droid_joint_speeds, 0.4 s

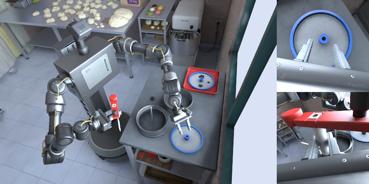R joints 47 43 -9 125 -69 19 -97, 467 -152 272, 16 96 -21, 99 -17 0, 23. L joints 97 10 -113 64 -44 -3 -56, 759 75 59, 52 -23 -82, -41 -91 -1, 48. Torso joints 670. Camera 1002 -468 1066, -50 45 -74, 76 64 -11

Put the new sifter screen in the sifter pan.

[0.00, 0.00, 0.00, 0.00, 0.00, 0.00, 0.00, 0.90, -0.01, -0.01, 0.00, -0.02, 0.00, 0.00, 0.00, 0.56, 0.000]
